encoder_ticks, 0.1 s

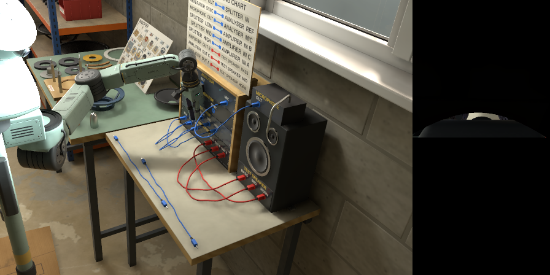R joints -54 98 77 78 -90 -93 -25, 844 152 140, 21 0 -98, 0 -100 0, 11. Torso joints 618. Base. Camera 69 -1115 954, 47 71 -52, 86 -51 7
1432,3160,2929,2933,1023,991,1768,11,618,0,0,2048

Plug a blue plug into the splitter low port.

1431,3160,2929,2935,1023,991,1766,21,618,0,0,2048
